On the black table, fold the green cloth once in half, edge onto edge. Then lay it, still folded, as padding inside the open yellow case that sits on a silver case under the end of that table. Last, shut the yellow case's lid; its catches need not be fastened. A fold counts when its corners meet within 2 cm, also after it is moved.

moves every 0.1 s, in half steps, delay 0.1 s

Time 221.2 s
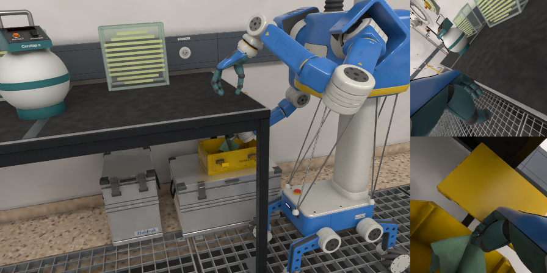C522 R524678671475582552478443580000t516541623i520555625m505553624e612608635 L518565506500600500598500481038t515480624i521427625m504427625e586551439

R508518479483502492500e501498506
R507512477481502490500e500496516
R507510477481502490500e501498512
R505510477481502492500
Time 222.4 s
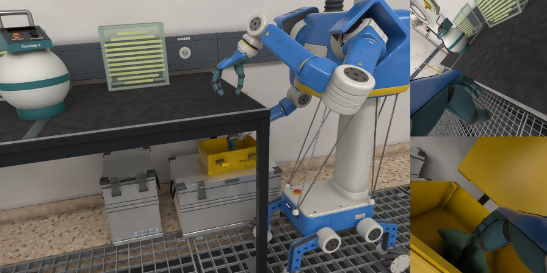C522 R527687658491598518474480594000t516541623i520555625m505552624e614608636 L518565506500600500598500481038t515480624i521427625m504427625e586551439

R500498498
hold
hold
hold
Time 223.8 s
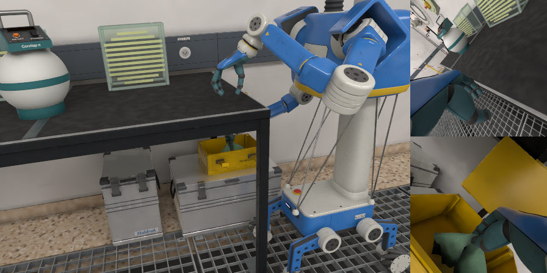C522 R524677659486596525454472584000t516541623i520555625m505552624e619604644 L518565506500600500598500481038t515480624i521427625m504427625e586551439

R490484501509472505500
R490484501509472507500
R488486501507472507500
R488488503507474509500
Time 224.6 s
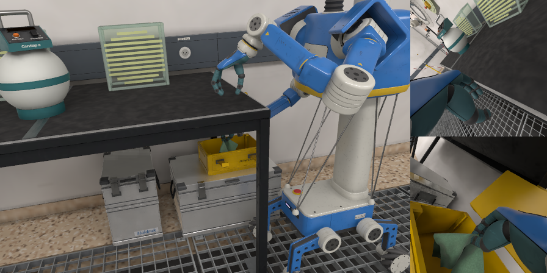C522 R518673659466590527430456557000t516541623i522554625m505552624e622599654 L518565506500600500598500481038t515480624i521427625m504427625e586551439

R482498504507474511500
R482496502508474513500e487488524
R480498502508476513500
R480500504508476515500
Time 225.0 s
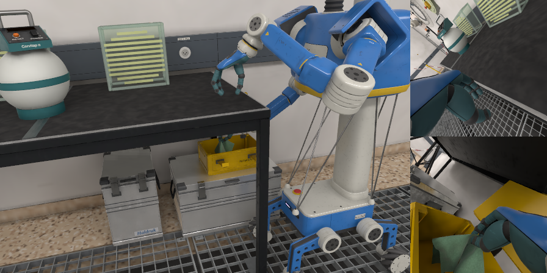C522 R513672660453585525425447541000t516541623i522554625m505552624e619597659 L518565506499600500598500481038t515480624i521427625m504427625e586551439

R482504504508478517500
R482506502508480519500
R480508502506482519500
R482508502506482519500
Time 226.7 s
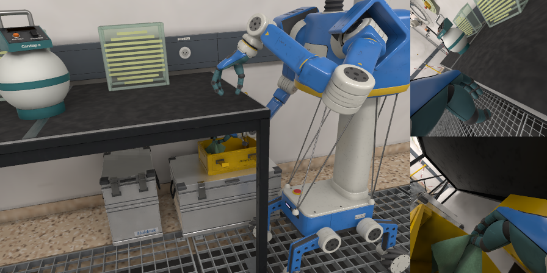C522 R505675660430569518433428517000t516541623i522554625m505552624e607597661 L518565506500600500598500481038t515480624i521427625m504427625e586551439

R502510500
R506524499
R512530499500498498500
R520528500499496494500
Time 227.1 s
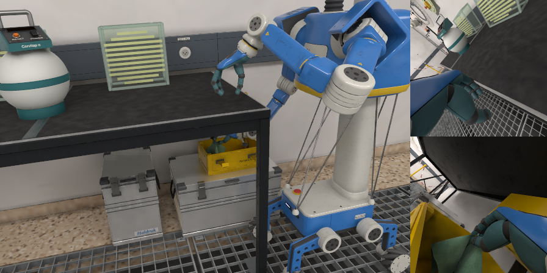C522 R506678660430570518433428517000t516541623i522554625m505552624e605598660 L518565506500600500598500481038t515480624i521427625m504427625e586551439

R524522501499494490500
R529518503496494486500
R530518500496494486500
R530518500498496486500
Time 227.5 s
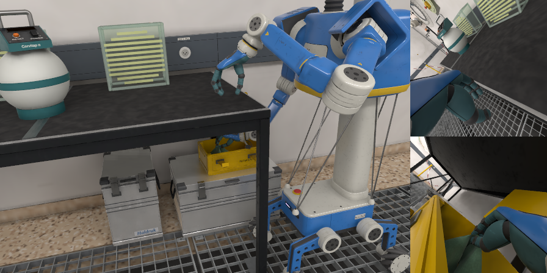C522 R511684660435575514427434516000t516541623i522554625m505552624e607597662 L518565506500600500598500481038t515480624i521427625m504427625e586551439

R530516500498496486500
R526514501496494486500
R526514499496494486500
R524512499498496486500
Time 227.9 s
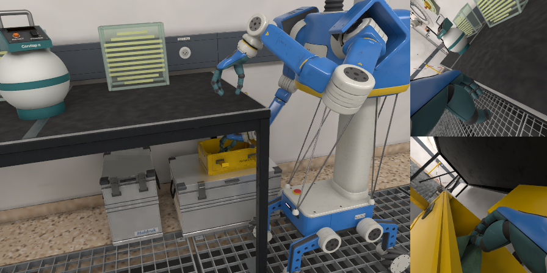C522 R517688660442581510420441514000t516541623i522554625m505552624e609595664 L518565506500600500598500481038t515480624i521427625m504427625e586551439

R522510499499496488500
R516508500499498490500
hold
R504500500
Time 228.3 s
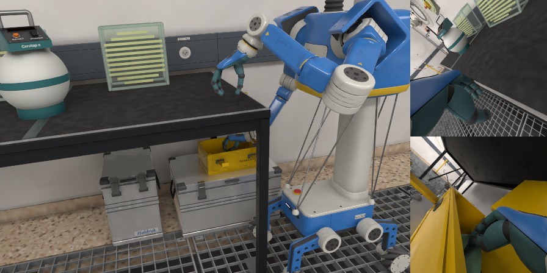C522 R521691660449586508415448513000t516541623i522554625m505552624e611594665 L518565506500600500598500481038t515480624i521427625m504427625e586551439

hold
hold
hold
R502494500498504496500
R502490500497510494500
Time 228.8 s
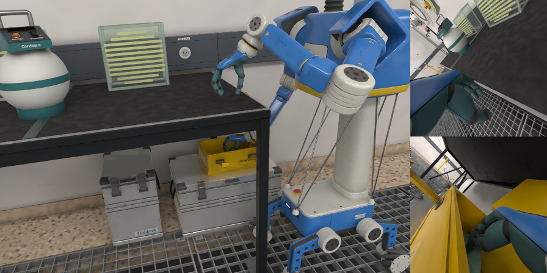C522 R522691660450586508415449514000t516541623i522554625m505552624e611594665 L517565506500600500598500481038t515480624i521427625m504427625e586551439

R502486500497516490500
R500484500494522487500
R500482500494524487500
R502482500494524487500
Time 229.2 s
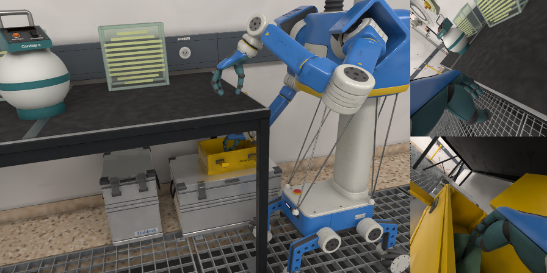C522 R522688660459590511414457528000t516541623i522554625m505552624e618595662 L518565506500600500598500481038t515480624i521427625m504427625e586551439

R502480500494524485500
R502482502494524485500
R500482502494526485500
R502484500494526485500
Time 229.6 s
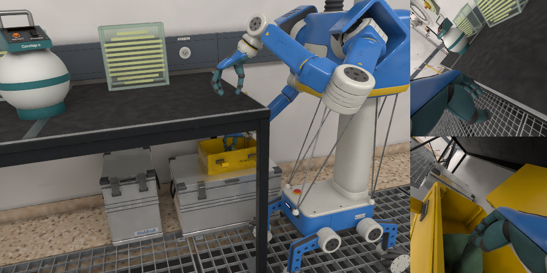C522 R523685661471595513416468545000t516541623i522554625m505552624e620595661 L518565506500600500598500481038t515480624i521427625m504427625e586551439

R502482500492524483500
R504484503490520483500
R505484505488518481500
R507486507485516480500
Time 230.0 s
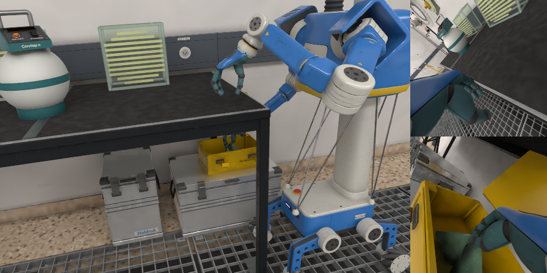C522 R524682661485598510421482559000t516541623i522554625m505552624e617594664 L518565506500600500598500481038t515480624i521427625m504427625e586551439

R507488507483514480500
R509488507483514480500
R509488505483512478500
R507488505483506480500
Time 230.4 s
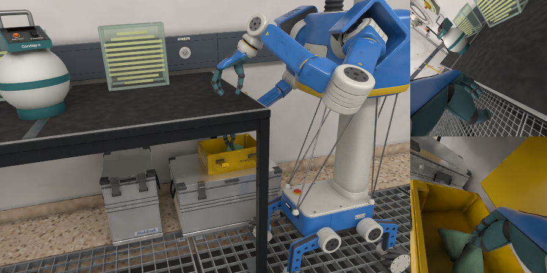C522 R526680662500600499426501567000t516542623i522554625m505552624e614590669 L518565506500600500598500481038t515480624i521427625m504427625e586551439

R505490505488492481500
R505494505490480485500
R504496503493474489500
R504498503493474489500
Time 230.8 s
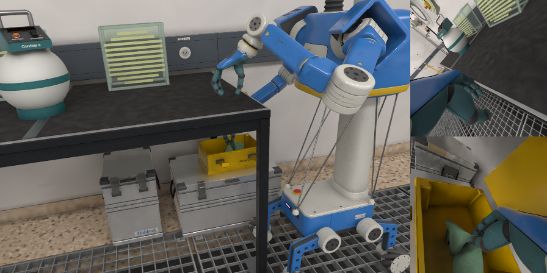C522 R527680663512599493420514558000t516542623i522554626m505552624e609585675 L518565506500600500598500481038t515480624i521427625m504427625e586551439

R504498503493474489500
R504498502493474489500
R504498502493472489500
R504498502493472489500
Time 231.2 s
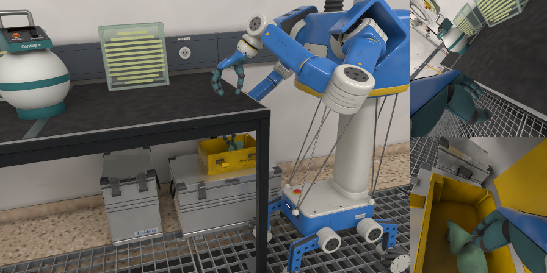C522 R528680663522597491412524541000t516542623i522554626m505552624e604579680 L518565506500600500598500481038t515480624i521427625m504427625e586551439

R504498503494474487500
R504498502494474487500
R504498502495472489500e460470517
R506498501497472488500
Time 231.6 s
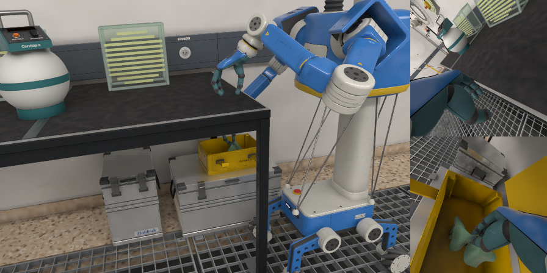C522 R529680664532594492408533522000t516542623i522554626m505552624e597573684 L517565506500600500598500481038t515480624i521427625m504427625e586551439

R506498503499474488500
R506500501499474488500
R506500501499474488500
R506500501499476488500
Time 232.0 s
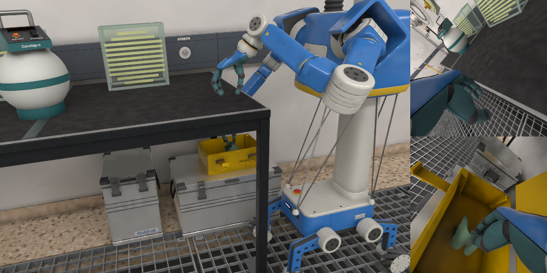C522 R531681664541591498409541504000t516542623i522554626m505552624e590569686 L517565506500600500598500481038t515480624i521427625m504427625e586551439

R506498501499480492500
R504498500499486494500
hold
hold
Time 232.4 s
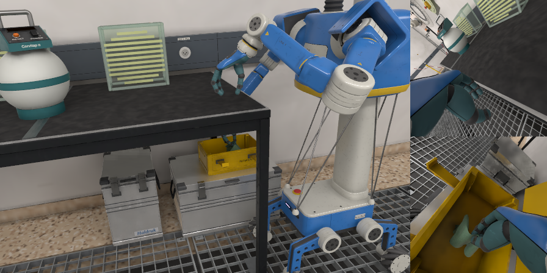C522 R531681665545589502411545495000t516542623i522554626m505552624e587568686 L517565506500600500598500481038t515480624i521427625m504427625e586551439

hold
hold
hold
hold
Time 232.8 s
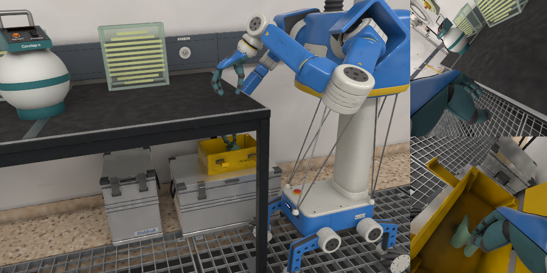C522 R532681665545589502411545495000t516542623i522554626m505552624e587568686 L517565506500600500598500481038t515480624i521427625m504427625e586551439

hold
hold
hold
hold
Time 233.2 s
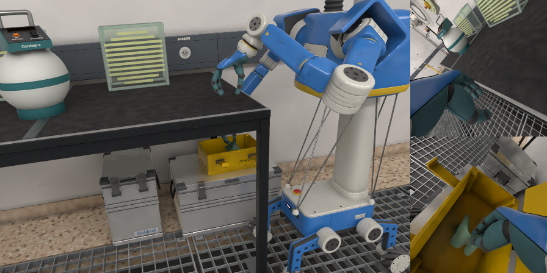C522 R532681665545589502411545495000t516542623i522554626m505552624e587568686 L517565506500600500598500481038t515480624i521427625m504427625e586551439

hold
hold
hold
hold
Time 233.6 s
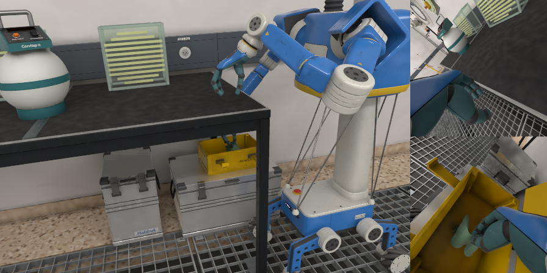C522 R532681665545589502411545495000t516542623i522554626m505552624e587568686 L517565506500600500598500481038t515480624i521427625m504427625e586551439

hold
hold
hold
hold
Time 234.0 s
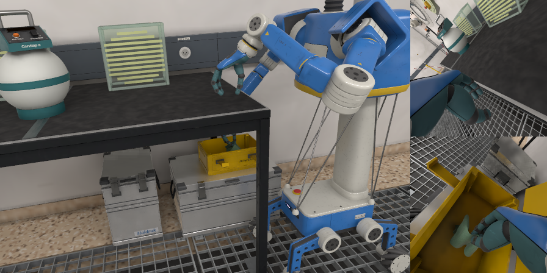C522 R532681665545589502411545495000t516542623i522554626m505552624e587568686 L517565506500600500598500481038t515480624i521427625m504427625e586551439

hold
R506488499499498506500
R512478501499496512500
R518466502498494518500
R522458501497494525500
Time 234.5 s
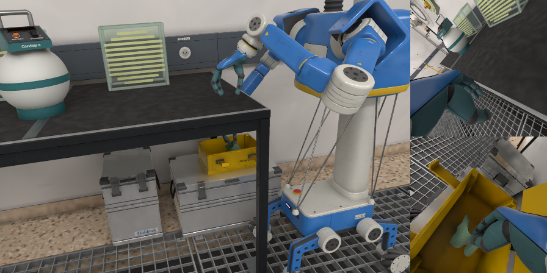C522 R533678665540591503409541493000t516542623i522554626m505552624e591564688 L517565506500600500598500481038t515480624i521427625m504427625e586551439

R524452501497494527500
R526448499497492527500
R528430501497490523500
R530414502498488518500
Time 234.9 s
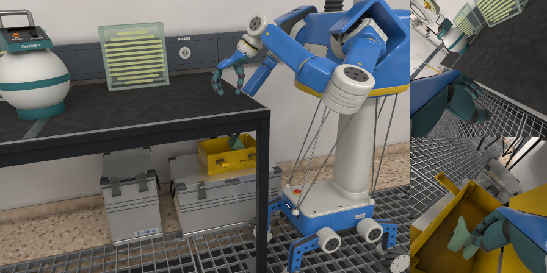C522 R537669665523597502404523487000t516542623i522554626m505552624e604555693 L517565506500600500598500481038t515480624i521427625m504427625e586551439

R529402503498488516500
R529396503498488514500
R529400503497488512500
R526412501497490510500
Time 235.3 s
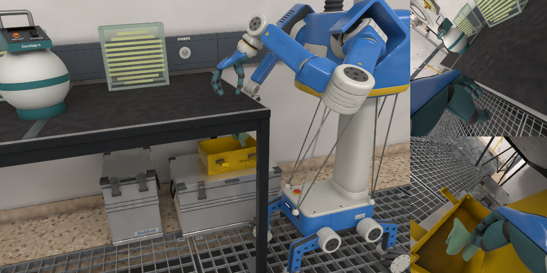C522 R542649666512599502403512479000t516542623i522554626m505552624e612536696 L518565506500600500598500481038t515480624i521427625m504427625e586551439

R520432500499492506500
R512454501498494504500e534474496
R506474501e534500496
Re520508498
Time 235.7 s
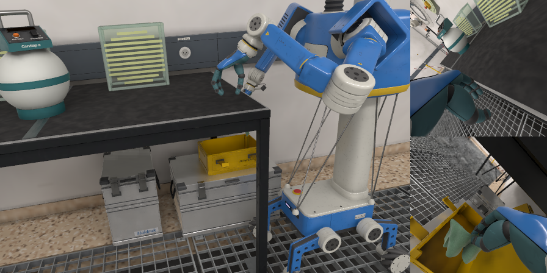C522 R545637666507600501404507473000t516542623i522554626m505552624e619529695 L517565506500600500598500481038t515480624i521427625m504427625e586551439

hold
hold
R502498500
hold
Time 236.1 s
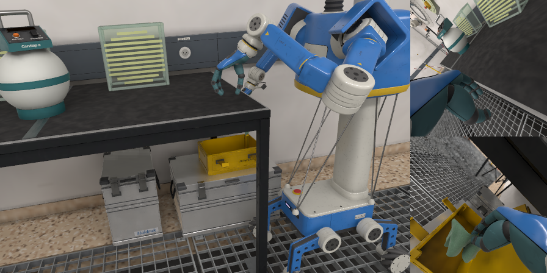C522 R545637666507600501404507473000t516542623i522554626m505552624e620529695 L517565506500600500598500481038t515480624i521427625m504427625e586551439

hold
R504498500
hold
hold
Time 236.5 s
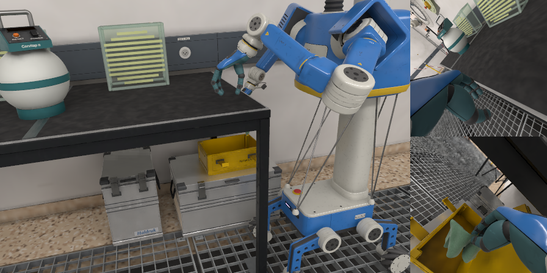C522 R546637666507600501404507473000t516542623i522554626m505552624e620529695 L517565506500600500598500481038t515480624i521427625m504427625e586551439

hold
hold
hold
hold
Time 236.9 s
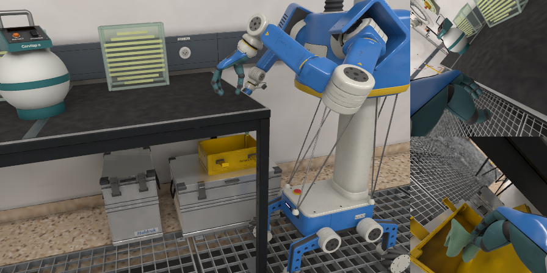C522 R546637666507600501404507473000t516542623i522554626m505552624e620529695 L517565506500600500598500481038t515480624i521427625m504427625e586551439

R502494500 L502494500
R502484500e498488500 L502484500e500486500
R500472498e498476500 L502472498e500474500
R500460498e498464500 L502460498e500464500
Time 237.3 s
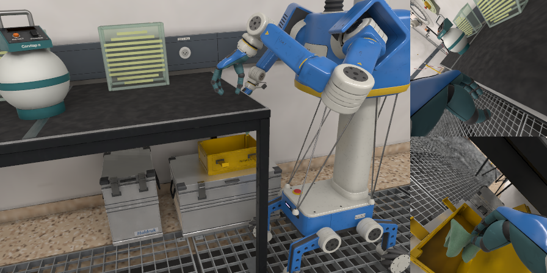C522 R546635666507600501404507473000t516542623i522554626m505552624e620526695 L517563506500600500598500481038t515480624i521427625m504427625e586548440

R502452500e500454500 L504454498e498458500
R502448500e508456499 L504448500e496454500
R502450500e508460499 L502452500e498456500
R502452500e508462499 L502452500e498456500
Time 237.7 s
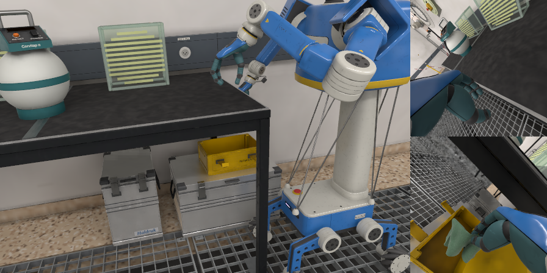C522 R545626666507600501404507473000t516542623i522554626m505552624e621518695 L518553506499600500598500481038t515480624i521427625m504427625e585540440

R502452500e504460500 L502454498e500456500
R502456498e496456500 L504458498e502460500
R502456498e494454501 L504458498e500458500
R502454500e500458500 L502454500e500456500
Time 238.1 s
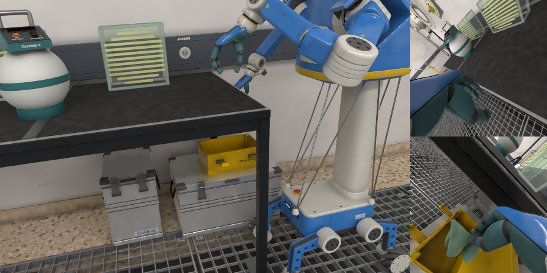C522 R546616666507600501404507473000t516542623i522554626m505552624e621508695 L518544506500600500598500481038t515480624i521427625m504427625e585531440

R502452500e500456500 L502452500e498454500
R502452500e498454500 L502452500e500456500
R502450500e502458500 L504452498e500454500
R502452498e500456500 L502452498e500456500
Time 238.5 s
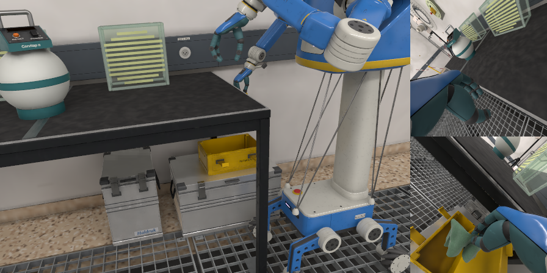C522 R546607666507600501404507473000t516542623i522554626m505552624e621499695 L517535506500600500598500481038t515480624i521427625m504427625e585521440

R502454498e500456500 L502452498e500456500
R502454498e494454501 L502454500e500456500
R502452500e500454500 L504454500e500454500
R502454500e498454500 L504456498e500456500
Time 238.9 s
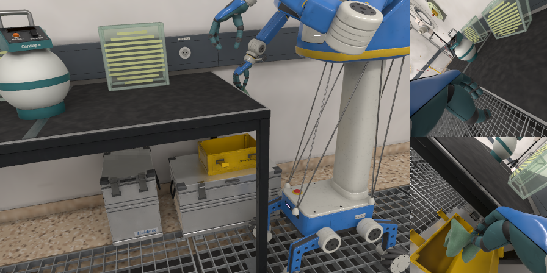C522 R546598666507600501404507473000t516542623i522554626m505552624e621490695 L517526506500600500598500481038t515480624i521427625m504427625e585512440

R502456500e492454501 L504458498e502458500
R502466500e492462501 L502466498e504464500
R502478498e496478500 L502478500e502476500
hold
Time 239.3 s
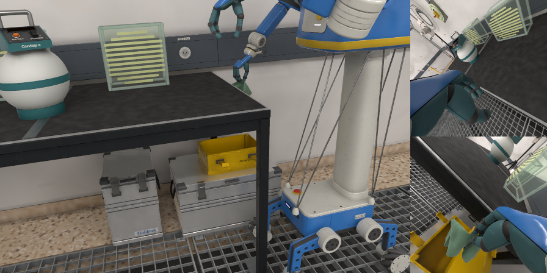C522 R546590666507600501404507473000t516542623i522554626m505552624e620482695 L517518506500600500598500481038t515480624i521427625m504427625e586505439

hold
hold
hold
hold
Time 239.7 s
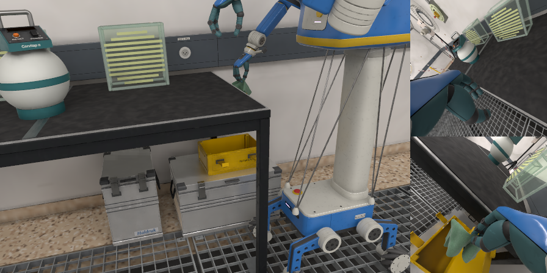C522 R545590666507600501404507473000t516542623i522554626m505552624e620482695 L517518507500600500598500481038t515480624i521427625m504427625e586505439

R502496500
hold
hold
hold
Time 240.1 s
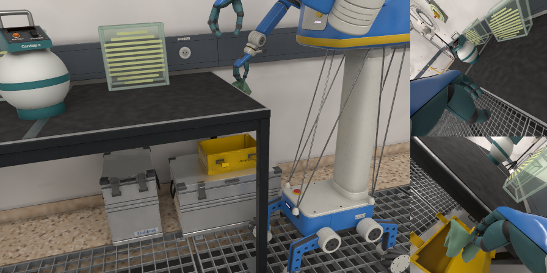C522 R545590666507600501404507473000t516542623i522554626m505552624e620482695 L517518506500600500598500481038t515480624i521427625m504427625e586504439

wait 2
R502478498502500500500e541528489
R502458496503498496500e569536484
R503430494503498494500e574536477
R503412494503496490500e558526479
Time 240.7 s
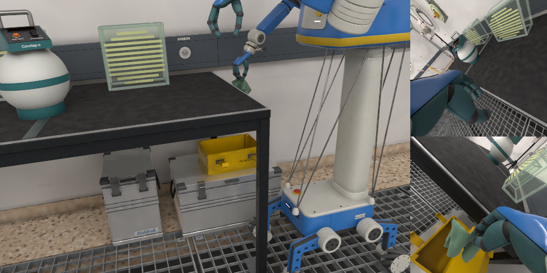C522 R545585666509600503404509473000t516542623i522554626m505552624e630488692 L517518507500600500598500481038t515480624i521427625m504427625e586504439

R501400492503496490500e546522480
R499400488503494490500e526526485
R491404477503492490500e507540491
R483414462503488492500m500497499e484554498
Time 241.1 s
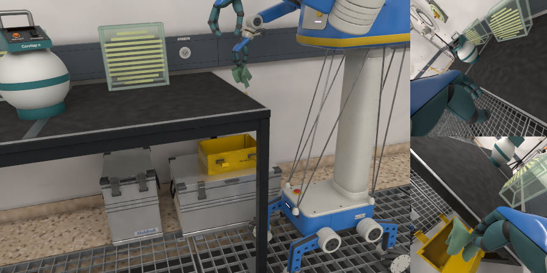C522 R545565664516599505406517470000t516542623i522554626m505552624e637493689 L517518506500600500598500481038t515480624i521427625m504427625e586504439

R473434441502484496500e462570502
R465452426500482500500e436562508
R458462416500480502500e418532518 L502498498
R456466415498478504500e408502523
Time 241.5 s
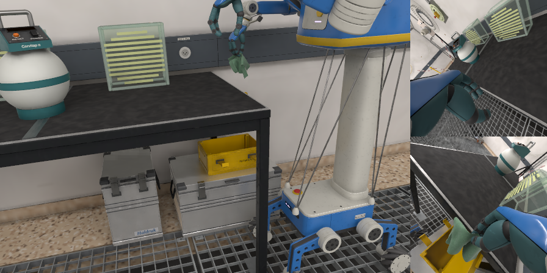C522 R539553652517598508411519460000t516542623i522554626m505552624e625505691 L517518506500600500598500481038t515480624i521427625m504427625e586504439

R452472415497480506500
R450478417495484509500
R444484422491490513500
R439490425490496515500
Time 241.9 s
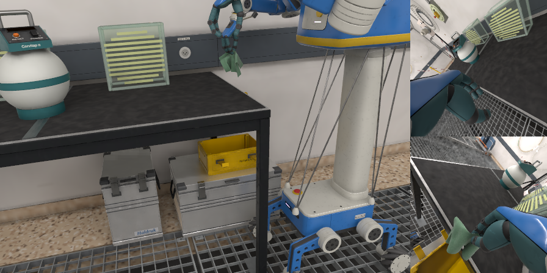C522 R528548635512599508416514448000t516542623i522554625m505552624e606503694 L517518506500600500598500481038t515480624i521427625m504427625e586504439

R437496427488498518500
R435498427488498518500
R435498429488498518500
R435496429488498518500
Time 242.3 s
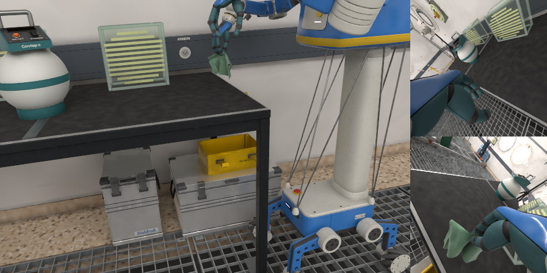C522 R514548619501600501416501446000t516542623i522554625m505552624e589506692 L517518506500600500598500481038t515480624i521427625m504427625e586504439

R435496427488498520500e433556466
R435498427488498520500
R431500432486500520500
R424500441486502522500
